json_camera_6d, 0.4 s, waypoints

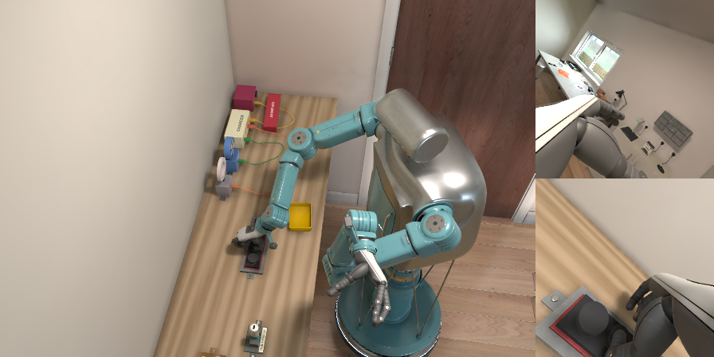R -68 255 1956, 4 65 76, -98 -10 14, 22, tips 16 21 105, 17 73 108, 7 44 74. L 195 289 1222, -60 71 -36, -78 -43 45, 96, tips 15 12 123, 21 -106 124, 4 -106 125. Base. Camera 1691, -4 -64 -77
{"right": {"position": [-0.068, 0.255, 1.956], "rotation": [-0.168, 0.754, -0.635, -0.985, -0.100, 0.141], "gripper": 0.022, "thumb": [0.016, 0.021, 0.105], "index": [0.017, 0.073, 0.108], "middle": [0.007, 0.044, 0.074]}, "left": {"position": [0.195, 0.289, 1.222], "rotation": [-0.166, -0.555, -0.815, -0.781, -0.431, 0.453], "gripper": 0.096, "thumb": [0.015, 0.012, 0.123], "index": [0.021, -0.106, 0.124], "middle": [0.004, -0.106, 0.125]}, "base": [0.000, 0.000, 0.000]}

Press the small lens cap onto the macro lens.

{"right": {"position": [-0.066, 0.265, 1.970], "rotation": [-0.170, 0.757, -0.631, -0.985, -0.103, 0.141], "gripper": 0.023, "thumb": [0.017, 0.020, 0.107], "index": [0.017, 0.073, 0.108], "middle": [0.007, 0.044, 0.074]}, "left": {"position": [0.193, 0.289, 1.222], "rotation": [-0.167, -0.555, -0.815, -0.781, -0.430, 0.453], "gripper": 0.096, "thumb": [0.015, 0.012, 0.123], "index": [0.021, -0.106, 0.124], "middle": [0.004, -0.106, 0.125]}, "base": [0.000, 0.000, 0.000]}
